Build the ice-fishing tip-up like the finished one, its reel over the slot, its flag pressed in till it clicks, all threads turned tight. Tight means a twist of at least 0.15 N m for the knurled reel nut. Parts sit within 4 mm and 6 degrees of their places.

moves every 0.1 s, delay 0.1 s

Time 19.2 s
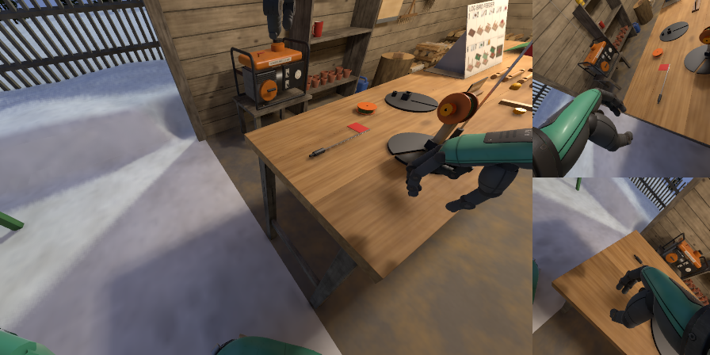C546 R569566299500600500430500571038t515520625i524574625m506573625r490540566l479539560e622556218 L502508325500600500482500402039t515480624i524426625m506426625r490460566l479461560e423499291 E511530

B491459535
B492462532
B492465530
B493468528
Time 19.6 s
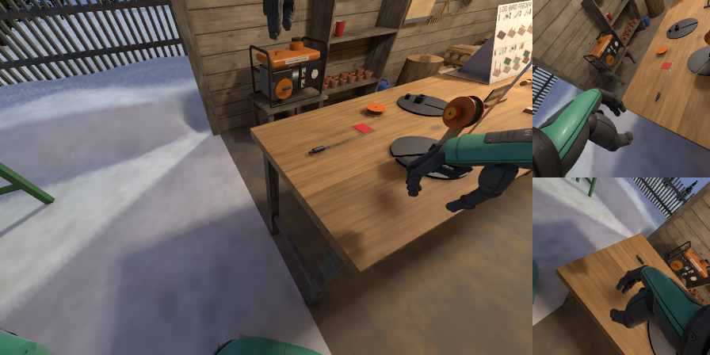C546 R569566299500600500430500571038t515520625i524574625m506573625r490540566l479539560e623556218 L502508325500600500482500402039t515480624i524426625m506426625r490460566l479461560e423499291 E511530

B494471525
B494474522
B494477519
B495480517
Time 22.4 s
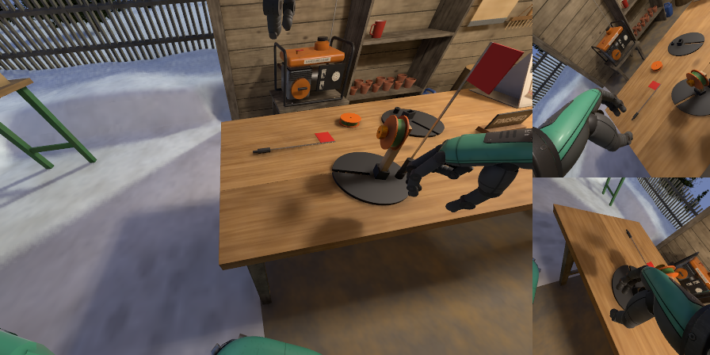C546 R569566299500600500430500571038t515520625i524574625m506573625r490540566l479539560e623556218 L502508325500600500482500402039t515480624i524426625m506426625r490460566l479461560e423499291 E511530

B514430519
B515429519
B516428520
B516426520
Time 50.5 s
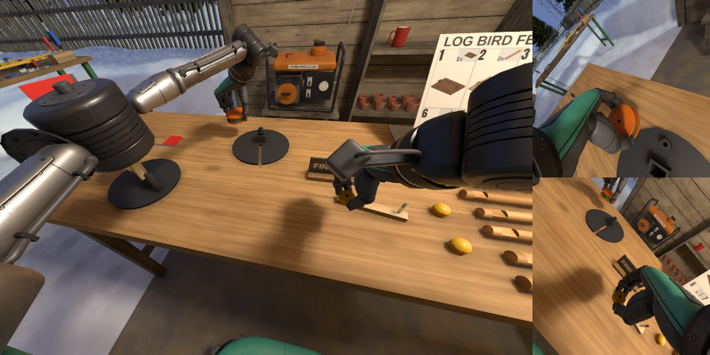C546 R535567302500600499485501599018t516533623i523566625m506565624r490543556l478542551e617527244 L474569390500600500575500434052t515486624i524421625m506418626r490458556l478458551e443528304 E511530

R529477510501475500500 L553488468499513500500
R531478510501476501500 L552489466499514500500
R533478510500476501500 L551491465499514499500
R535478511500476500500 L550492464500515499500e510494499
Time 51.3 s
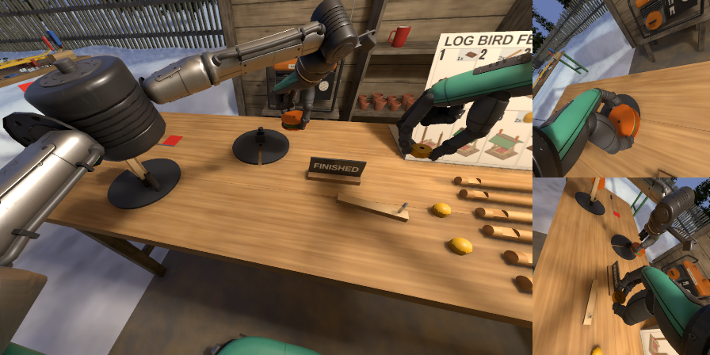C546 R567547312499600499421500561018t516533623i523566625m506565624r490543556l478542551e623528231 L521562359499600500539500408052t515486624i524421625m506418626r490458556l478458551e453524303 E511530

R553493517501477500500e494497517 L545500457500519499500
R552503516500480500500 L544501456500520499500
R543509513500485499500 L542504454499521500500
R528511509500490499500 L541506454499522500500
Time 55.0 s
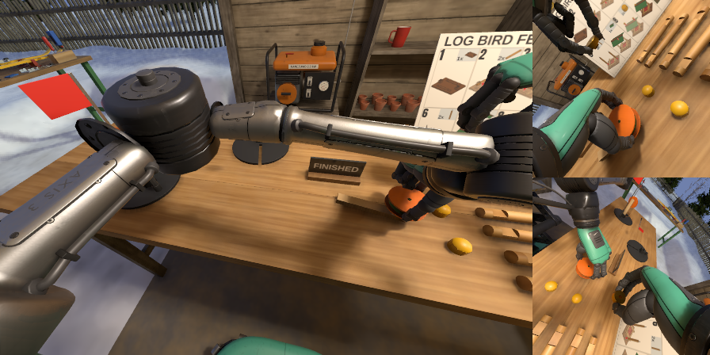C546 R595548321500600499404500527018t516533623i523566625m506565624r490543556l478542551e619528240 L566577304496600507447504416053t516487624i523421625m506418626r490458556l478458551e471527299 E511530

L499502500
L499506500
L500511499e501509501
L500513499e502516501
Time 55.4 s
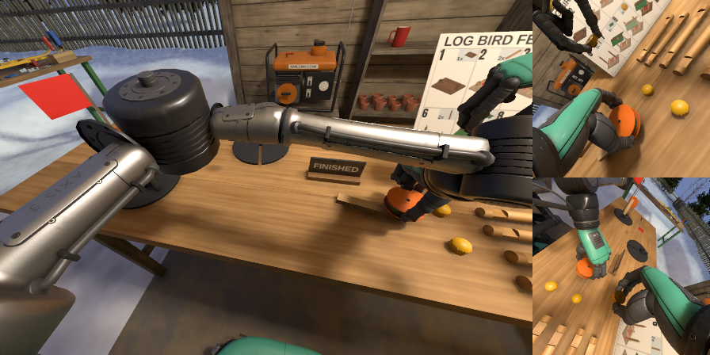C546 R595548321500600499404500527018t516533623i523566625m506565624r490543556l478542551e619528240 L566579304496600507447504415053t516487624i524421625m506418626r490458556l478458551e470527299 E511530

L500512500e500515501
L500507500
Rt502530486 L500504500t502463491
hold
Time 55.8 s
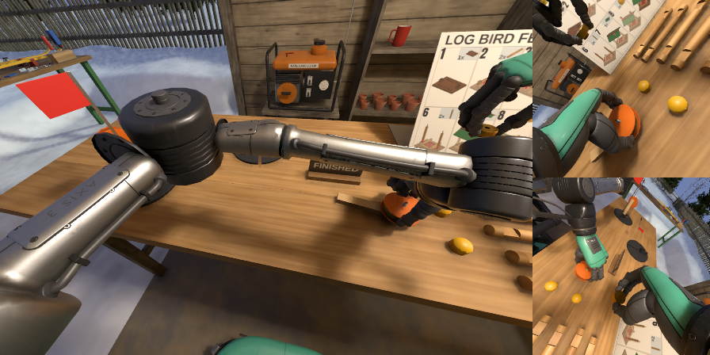C546 R595548321500600499404500527018t516533623i523566625m506565624r490543556l478542551e619528240 L566583304496600507447504415053t516487624i524421625m506418626r490458556l478458551e471532299 E511530

hold
hold
Lt501481498i498511499m501513497
Lt501500500i500500501m500500501
Lt500501500i500499500m500499500
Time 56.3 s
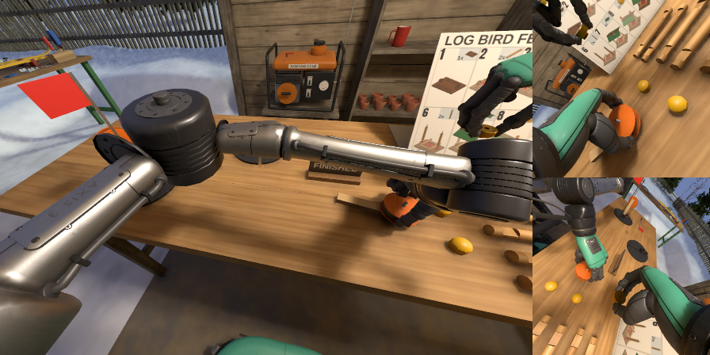C546 R595548321500600499404500527018t515533623i523566625m506565624r490543556l478542551e619528240 L566583304496600507447504415053t515488624i524421625m506418626r490458556l478458551e471532299 E511530

Lt500501500i500499500m500498500
Lt500502500i500499499m500497499
Lt500502500i500498500m500496500
Lt500508500i500491500m500492500r500500503l500501503
Lt500514500i500484500m500488500r500501504
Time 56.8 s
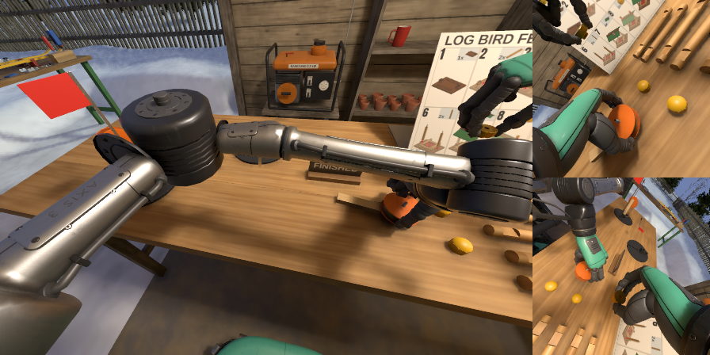C546 R595548321500600499404500527018t515533623i523566625m506565624r490543556l478542551e619528240 L566584304496600507447504416060t515491624i524417625m506414626r490458556l478458551e471532299 E511530

Rt504529487 Lt500516499i499484499m500489499r500503504l501502506
Lt500508500i500492499m500494499r500501505
Lt500501500i500499500l500500503
Lt500498501r500500504l500500502
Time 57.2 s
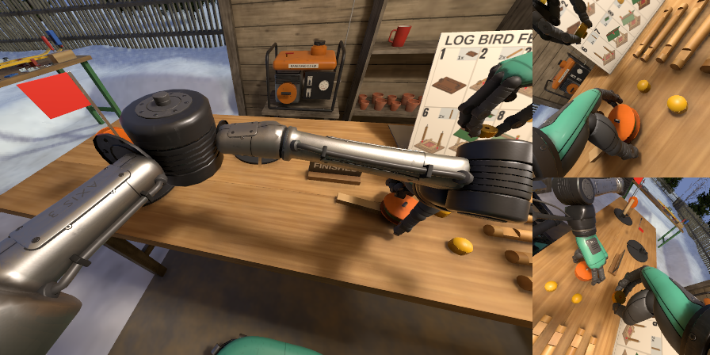C546 R595548321500600499404500527018t515533623i523566625m506565624r490543556l478542551e619528240 L566584304496600507447504415089t515506624i524401625m506403625r490460562l479461557e471532299 E511530

L499497499r500500502l500500502
L499492499r500500502
L500484502500501500500r500500502
L499476506500504501500
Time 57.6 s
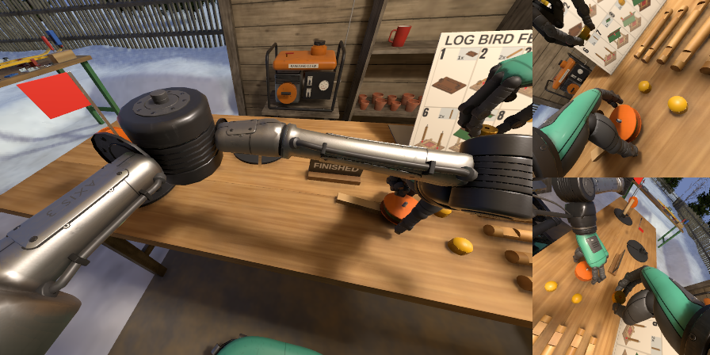C546 R595548321500600499404500527018t515532623i523566625m506565624r490543556l478542551e619528240 L565582303496600507447504416087t515504624i524402625m506403625r490459565l479460559e470532299 E511530

L496472514500510500500
L493474524500518500500
R496502499500502500500 L489478532500524500500
R491506496500506500500 L485481535499527500500e466500508
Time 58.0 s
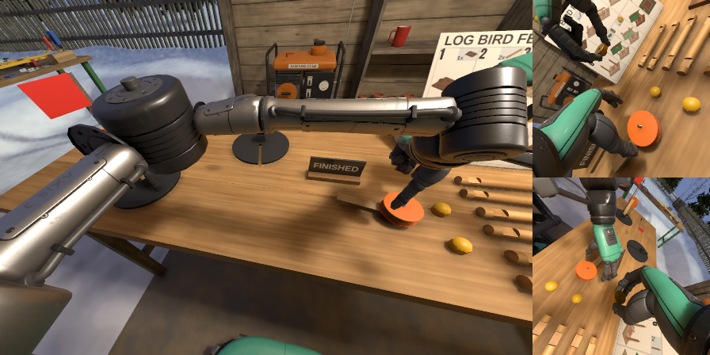C546 R594548321500600499404500527018t515532623i523566625m506565624r490543556l478542551e619528240 L564571311497600508431503427086t515504625i524403625m506403625r490460566l479460559e465529301 E511530

R483513490500512499500 L481484533499527499500e466502506
R472522483500518499500 L477485529499526499500
R463528478501522500500 L472487522499526500500
R459533475501524500500 L466493516499526500500
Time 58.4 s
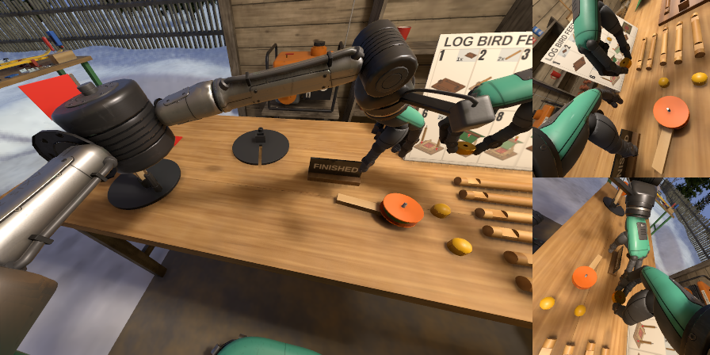C546 R585556316501600500411501546018t515532623i523566625m506565624r490543556l478542551e623530232 L555565325500600506409503459086t515504625i524403625m506403625r490460566l479460559e451530303 E511530

R459532476500524500500 L460501507498525500500
R462529478500522501500 L456511495498523501500
R470522483501518501500 L458520484498519502500
R481514489500513500500 L464528476498514502500e465517494
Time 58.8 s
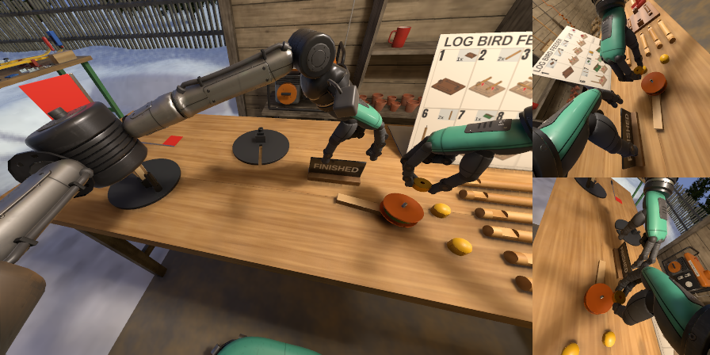C546 R569569307500600500431500573018t516532623i523566625m506565624r490543556l478542551e626533218 L538567325502600504400502493086t515504625i524403625m506403625r490460566l479460559e437536303 E511530

R491506494500508500500 L473528475498509502500e473513494
L483522481498505501500e482510495
L492512489
L497506495499501501500
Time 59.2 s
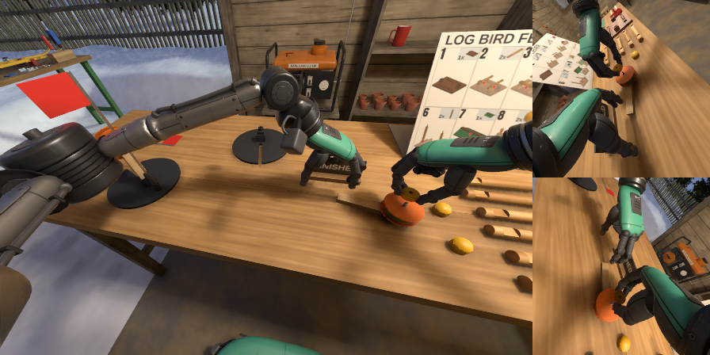C546 R566571304500600501439500579018t516532623i523566625m506565624r490543556l478542551e626534215 L528576316501600501400501504086t515504625i524403625m506403625r490460566l479460559e424542301 E511530

R500500500
hold
hold
hold
R501501499501500500500
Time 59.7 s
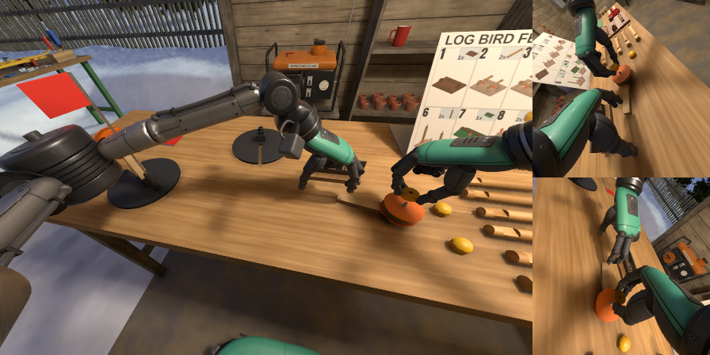C546 R566571304500600500439500579018t516532623i523566625m506565624r490543556l478542551e626534216 L528577316500600500400500505086t515504625i524403625m506403625r490460566l479460559e424543300 E511530

R502503498503500500500
R503505498504500500500
R503506498503500500500 L500500499
R502506498502500500500 L500502499
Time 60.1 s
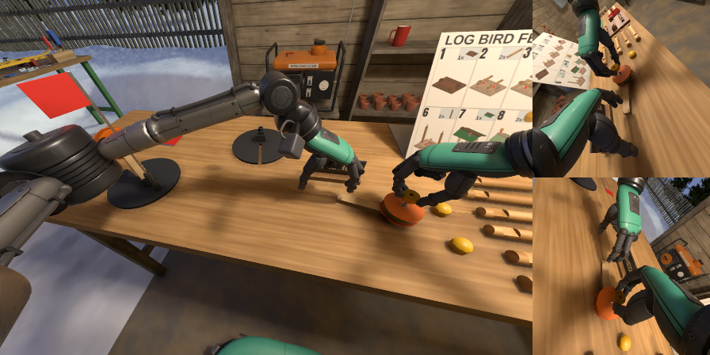C546 R567573304500600504439497579018t516532623i523566625m506565624r490543556l478542551e626534213 L528577316500600500400500505086t515504625i524403625m506403625r490460566l479460559e424543300 E511530

R500506499 L500506499
R500506500 L500510499
R500506500 L500513498
R500504500 L501513498
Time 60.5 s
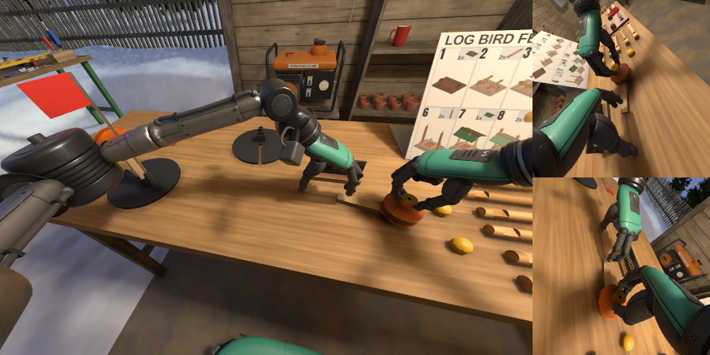C546 R567576304500600506439496579018t516532623i523566625m506565624r490543556l478542551e626534211 L528580315500600500400500505086t515504625i524403625m506403625r490460566l479460559e424544300 E511530

R500503500 L501511499
L500508499
L500505500
hold
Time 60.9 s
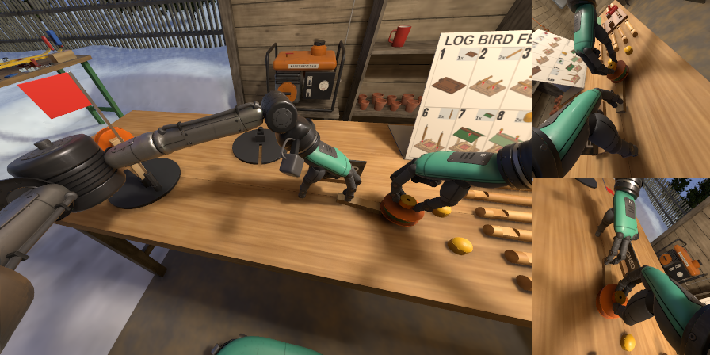C546 R567576304500600506439496579018t515532623i523566625m506565624r490543556l478542551e626535212 L528584315500600501400500505086t515504625i524403625m506403625r490460566l479460559e423546300 E511530

Lm500500501
L499503500
hold
R499501500499502500500
R499501501496516500500 Lm500500501
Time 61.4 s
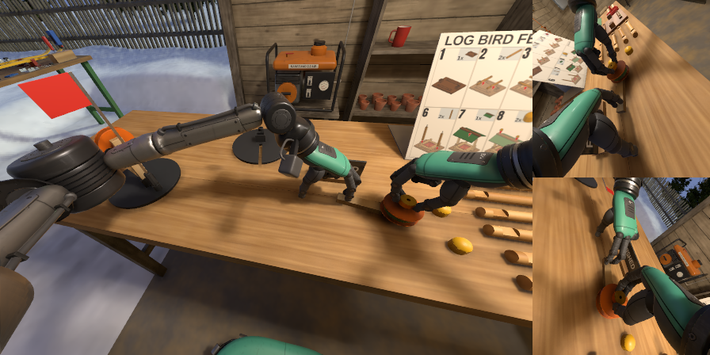C546 R567576304500600506439496579018t515532623i523566625m506565624r490543556l478542551e626535212 L528584315501600501400501505086t515504625i524403625m506403625r490460566l479460559e423546300 E511530

R498500502494531501500
R498500502496540500500 Lm500500502
R499500502499540500500e499497514
R500500501500526500500m500487495
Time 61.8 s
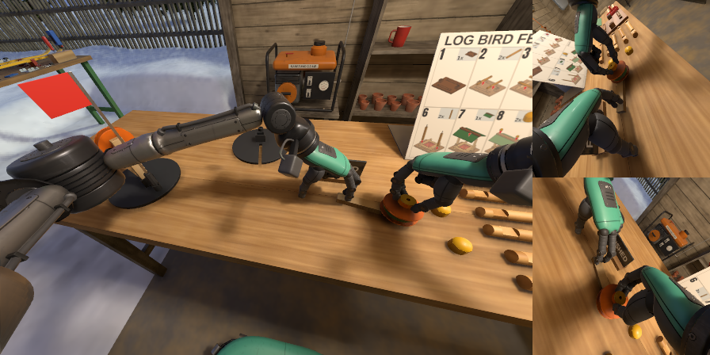C546 R567576304500600500472500596018t515531623i523565624m506564623r490543556l478542551e626535215 L528584315501600501400501505086t515504625i524403625m506403625r490460566l479460559e423546300 E511530

R500500501500510500500 L500504500499500502500m500499501
hold
hold
R499500501500499499500t504524491i498486495m500490496
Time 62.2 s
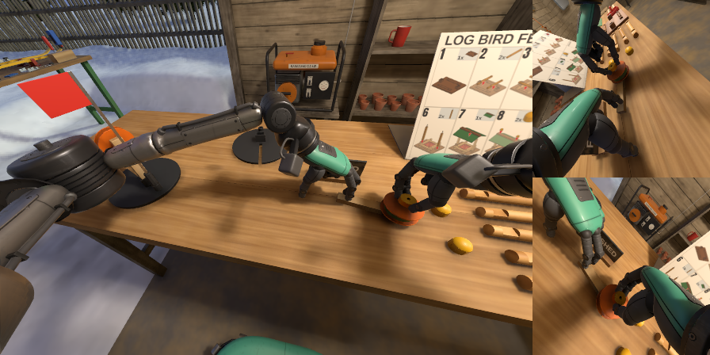C546 R567576305499600500495500600018t514531623i523565624m506564624r490543556l478542551e626534217 L528584315501600500400501505086t515504625i524403625m506403626r490460566l479460559e423546300 E511530

R499501501500496500500t501508498i499495499m500496499
R500501501500488500500t500499500i500501500m500501500 Lm500498500
R500501500499478500500i500502500
R500501500499465500500t500499499i500503500m500502500 L499504500
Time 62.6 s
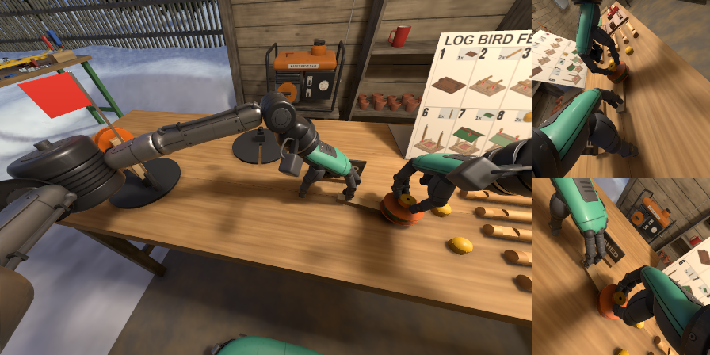C546 R566576305500600500487500599020t514529624i523565625m506565624r490543556l478542551e626534216 L528584315501600500400501505086t515504625i524403625m506403626r490460566l479460559e423546300 E511530

R500500501500456501500i500503500m500502500
R501499501500451502500t499494500i500505500m500506500r500499501l500499501
R501499501500450502500t500492501i500504501m500506501r500499502
R500499501501448501500t500494501m500504501r500498506l501498505
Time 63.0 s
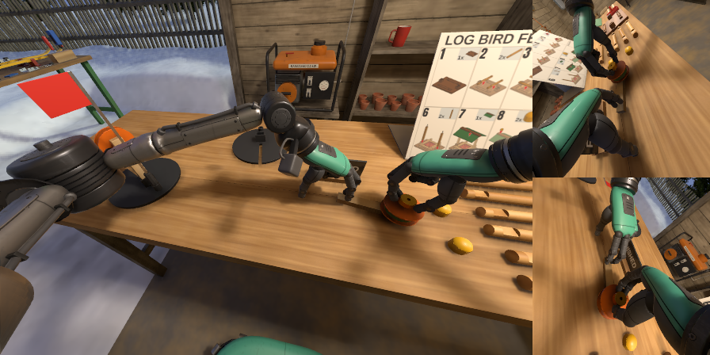C546 R566576304500600499434501575027t514527623i523569625m506568624r490543556l478541551e626534216 L528584315501600500400501505087t515504625i524403625m506402625r490460566l479460559e423546300 E511530

R500500500500447501500t501497501r500499504l501499504e494501535
R500500500500446501500r500497504l501498504
R500499501500446501500r500499505l500500504
R500501501500446501500l500500504
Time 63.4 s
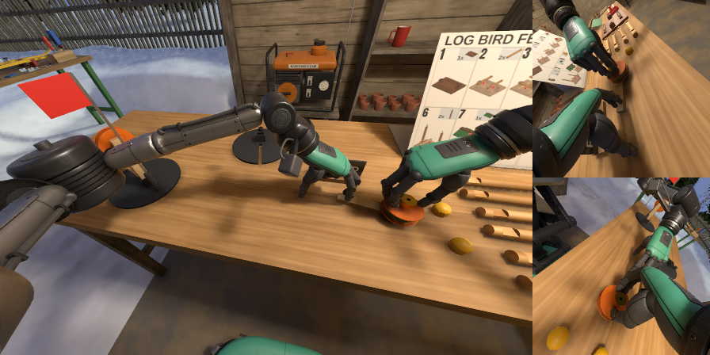C546 R566576305500600500400500507036t515521624i523572625m506572625r490541561l479539556e623536230 L528584315501600500400501505087t515504625i524403625m506402625r490460566l479460559e423546300 E511530

R501500501500447500500e479500545
R501500500500447500500i500501500
R501499500500447500500r500500501e477496537
R501501500500449499500e478488531 Lm499499501
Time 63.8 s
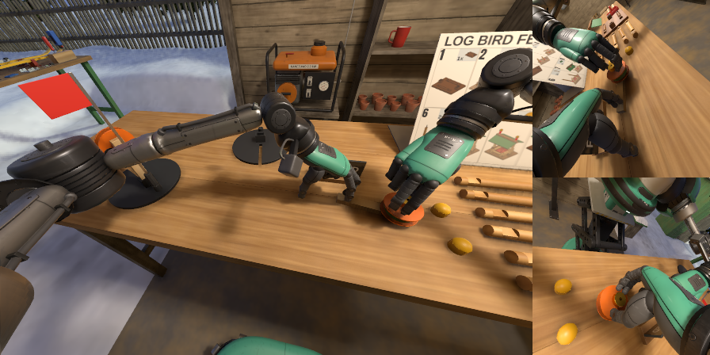C546 R566576305498600500431499428036t515521624i523572626m506572625r490540565l478539559e613536252 L528584315501600500400501505087t515504625i524403625m506402625r490460566l479460559e423546300 E511530

R501501501500452499500e480474525
R500500501500454499500e481460518
R501500500500456500500e482459513
R501499500500470500500
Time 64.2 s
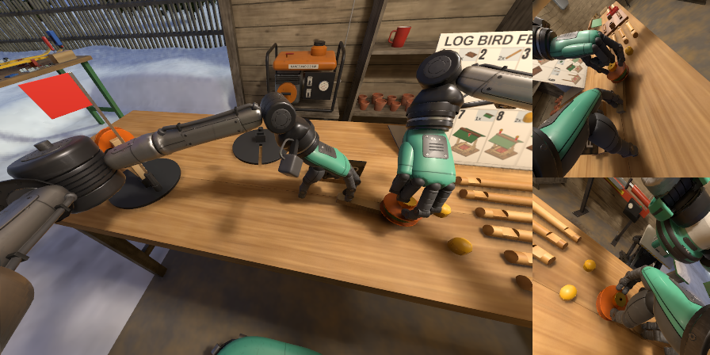C546 R566577305499600500486499401037t515521624i523573626m506572625r490540566l478539560e607527259 L528584315501600500400501505086t515504625i524403625m506403625r490460566l479460559e423546300 E511530

R501500500
hold
hold
Lm500499500
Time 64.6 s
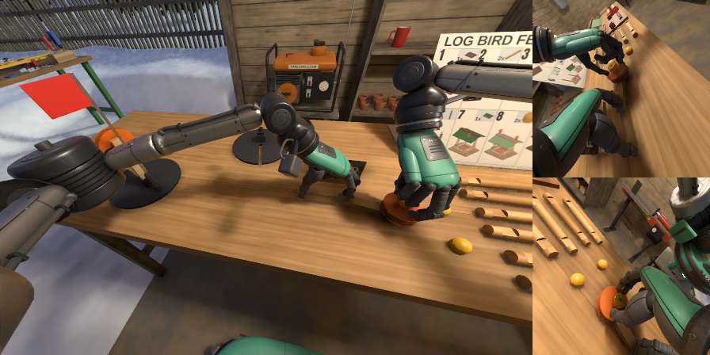C546 R566577305500600499513499401037t515521624i523573626m506572625r490540566l478539560e604521261 L528584315501600500400501505086t515504625i524403625m506403625r490460566l479460559e423546300 E511530

hold
hold
R500501501
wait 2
Lm500500501
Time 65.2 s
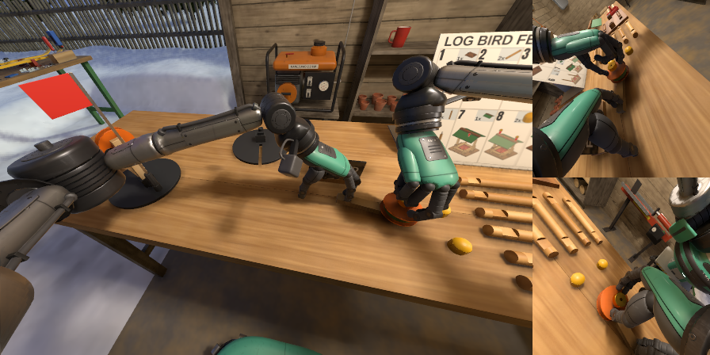C546 R566577305500600500512500401037t515521624i523573626m506572625r490540566l478539560e604521261 L528584315501600500400501505087t515504625i524403625m506402625r490460566l479460559e423546300 E511530

hold
Rt500506500i500495500m500496500e499496500
R499499500m500490500
Ri500495500m500496500e498493500
R499500500t500505500i500494500m500495500
Rt500504500m500497500
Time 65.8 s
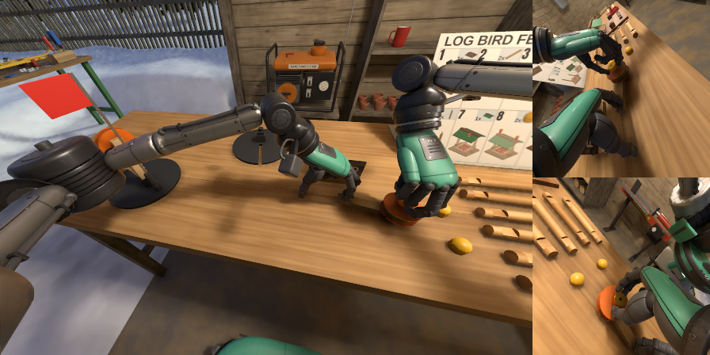C546 R566577305500600500512500401026t515526624i523568626m506566625r490540566l478539560e603519261 L528584315501600500400501505087t515504625i524403625m506402625r490460566l479460559e423546300 E511530

Rt501515496i499493498m500492498r500500499l501500499
R500500500t503533486i498485494m500485493r500500497l501500497
Rt505540480i497481492m499481490
R500500500500510500500t504535483i498484493m499483491r500500497e502497497
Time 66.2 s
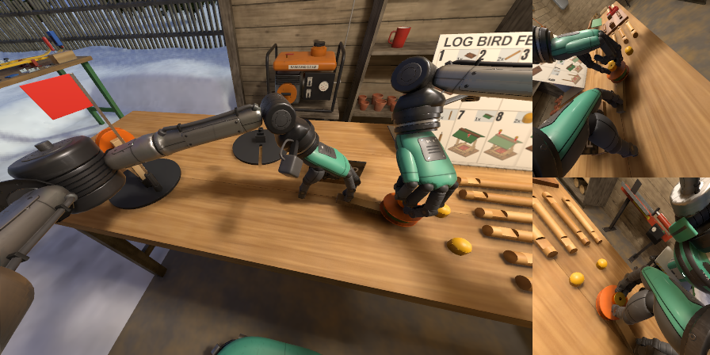C546 R566577305500600500512500401019t515530624i523564625m506564625r490540565l479539559e603519262 L528584315501600500400501505087t515504625i524403625m506402625r490460566l479460559e423546300 E511530

R501499500500532500500t503534485i498483494m499482492r500500497l500500498
R501499500500549499500t503531487i498483494m501483493l500500498e516501483
R501500500500556499500t502527489i497485495m501485494r500500497l501501498
R501500500501557500500t503523491i497488496m501488495r500500497l501501498
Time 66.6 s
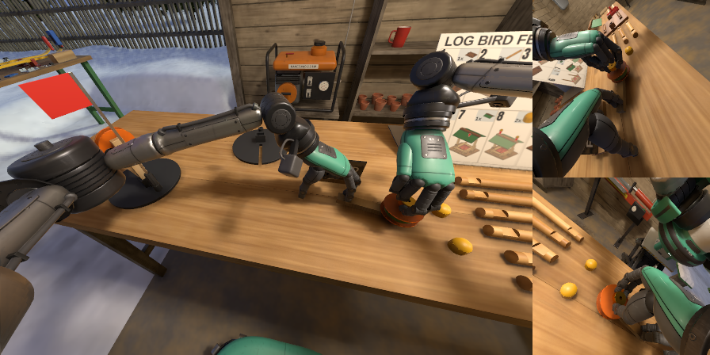C546 R566577305500600500473500404017t515531624i525564625m504563625r490540561l479539555e606519258 L528584315501600500400501505087t515504625i524403625m507402625r490460566l479460559e423546300 E511530

R501500499500557500500t502517494i498491497m500490496l500501498
R500500500500557500500t502514496i498493498m500492497r500501497l500500498e526505458
R500500500500557500500t502513496l500500498
R500500500500557500500t502514496l500501498
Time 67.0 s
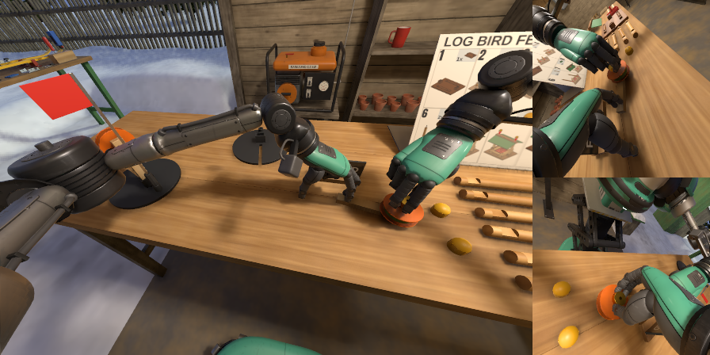C546 R566577305501600499410500456018t515530624i524564625m505563625r490540558l479540553e617522243 L528584315501600500400501505086t515504625i524403625m506403625r490460566l479460559e423546300 E511530

R500500500500557500500r499501499e517507452
R500500500500555499500t503523493i498489497m500489496
R500500500501552499500t503526490i498487496m500487495r499502499 Lm500500501
R500501501500550500500t503526490
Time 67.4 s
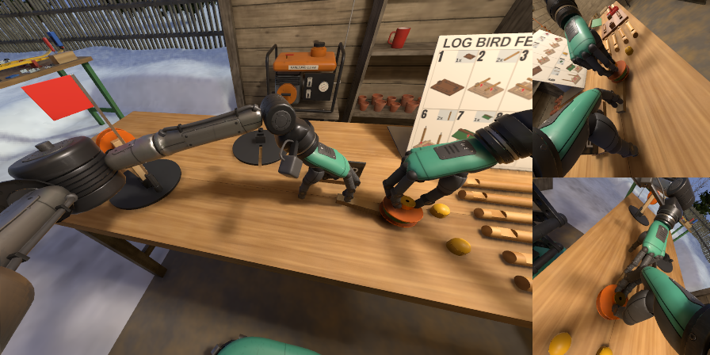C546 R566577305501600499407501536018t515530624i524564625m505563625r490541557l478541551e624525224 L528585316501600500400501505087t515504625i524403625m506402625r490460566l479460559e423547300 E511530

R500501501500549500500t503524491i498488496m501488495
R500500501500548499500t503522492i498489497m501490496
R500501501500547499500t502521493i498490497
R500500501500544499500t502518494i498492498m500492497
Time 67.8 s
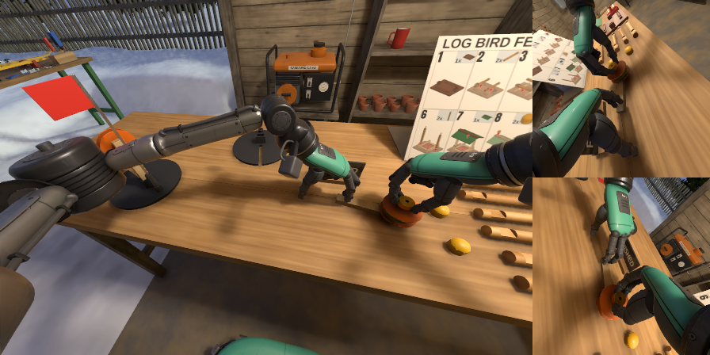C546 R567577305500600500453500589018t515530624i525563625m506563625r490543556l478541551e626528214 L528585316501600500400501505086t515504625i524403625m506403625r490460566l479460559e423547300 E511530

R500500501500528499500t502516495i498493498m500493497
R500500501500511500500t503514496i498494498
Rt503513497i498495499m500494498
Rt504513497
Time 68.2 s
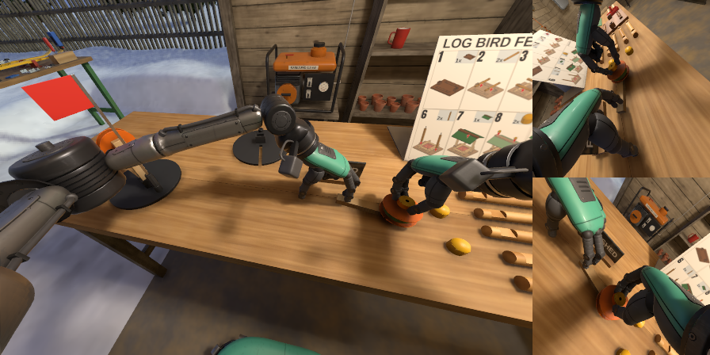C546 R566577305499600501493499600019t514529624i524563625m506563625r490543556l478541551e626527216 L528585316501600500400501505086t515504625i524403625m506403625r490460566l479460559e423547300 E511530

Rt503511497i499496498m500495498
R500501501499498499500t501504499i500498499m500498499
R500501500499496499500t499500500i501500500m500501500
R500500500500488500500t499499500i500501500
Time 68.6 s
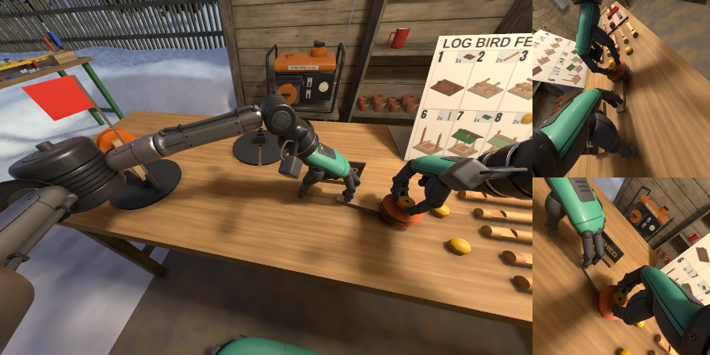C546 R566577305500600500493500600020t515528624i524563625m506563625r490543556l478541551e626527217 L528585316501600500400501505086t515504625i524403625m506403625r490460566l479460559e423547300 E511530

R500501500500478501500t499499500i500502500m500502500
R500501501499467501500t500498500i500503500m500502500
R501500501500458501500t500495499i500506500m500506499r500499501l500499501e500498500 Le502500502
R501500501500453501500t500493499i499507500m500507500r501497503l501498503
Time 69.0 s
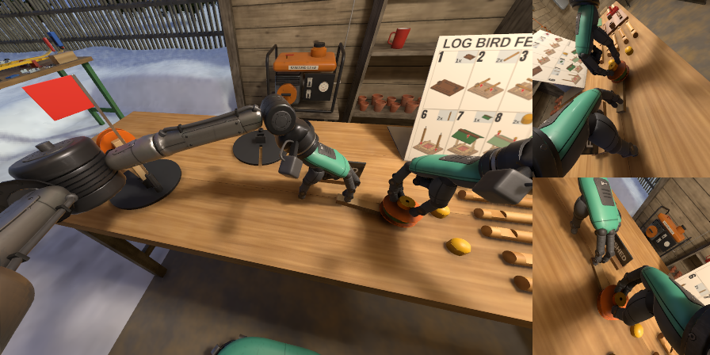C546 R566577305500600499463501593024t514526625i525565625m506566625r490543556l478541551e626529215 L528585316501600500400501505087t515504625i524403625m506402625r490460566l479460559e423547300 E511530

R501499501501452501500t500495500r500498506l500498505
R500499500500449501500t501498500r500499504l500499503
R500500500500444501500r500500503l500500502
R500500500500441501500t501501500r500500502l501500502
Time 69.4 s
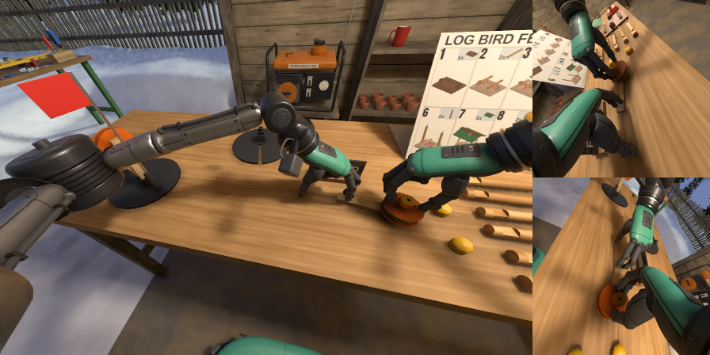C546 R566577305501600499412501547037t514520624i524572625m506572625r490540561l478539555e625525221 L528584315501600500400501505086t515504625i524403625m506403625r490460566l479460559e423546300 E511530

R500500500500440501500r500500502
R500499500500439501500r500500502
R500500501500439501500r500500502l500500502e475495549
R500500501500440500500r500500502e472492545
